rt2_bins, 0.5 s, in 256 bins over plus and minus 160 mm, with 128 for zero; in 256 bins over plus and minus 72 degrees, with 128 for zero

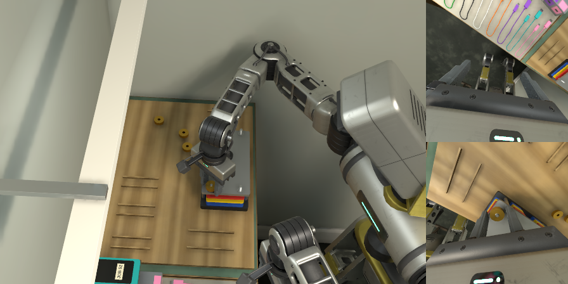R 346 -313 919, 0 0 -100, 46 -89 0, 38. L 347 75 1076, 0 0 -100, 0 -100 0, 110. Base. Camera 655 486 2103, -23 -60 -76, -95 31 4

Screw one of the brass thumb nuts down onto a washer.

0 128 128 128 127 128 63 255 128 128 128 128 128 128 0 128 128 128
